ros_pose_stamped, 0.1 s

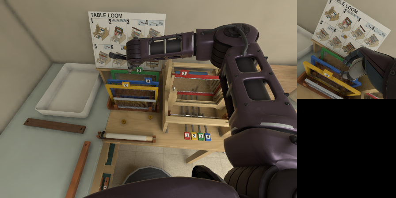R 585 -5 1066, 7 24 -97, 97 -26 0, 22, tips 13 22 104, 20 56 105, 5 57 105, -9 34 55, -18 33 50. Base. Head -10 56. Camera 122 -13 1485, 55 -10 -83, -17 -99 0
pose: {position: {x: 0.5849, y: -0.0053, z: 1.0663}, orientation: {x: -0.786, y: -0.605, z: -0.101, w: 0.076}}
gripper: {position: 0.0221}
thumb: {thumb_x: 0.0126, thumb_y: 0.0219, thumb_z: 0.1044}
index: {index_x: 0.0203, index_y: 0.0564, index_z: 0.1050}
middle: {middle_x: 0.0053, middle_y: 0.0568, middle_z: 0.1054}
ring: {ring_x: -0.0086, ring_y: 0.0337, ring_z: 0.0552}
little: {little_x: -0.0183, little_y: 0.0327, little_z: 0.0500}
base: {forward: 0.0000, left: 0.0000, turn_left: 0.000}
head: {pan: -0.172, tilt: 0.975}

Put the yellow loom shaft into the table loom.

pose: {position: {x: 0.5860, y: 0.0042, z: 1.0136}, orientation: {x: -0.786, y: -0.605, z: -0.105, w: 0.078}}
gripper: {position: 0.0223}
thumb: {thumb_x: 0.0127, thumb_y: 0.0224, thumb_z: 0.1045}
index: {index_x: 0.0204, index_y: 0.0571, index_z: 0.1052}
middle: {middle_x: 0.0053, middle_y: 0.0571, middle_z: 0.1054}
ring: {ring_x: -0.0087, ring_y: 0.0345, ring_z: 0.0544}
little: {little_x: -0.0180, little_y: 0.0326, little_z: 0.0501}
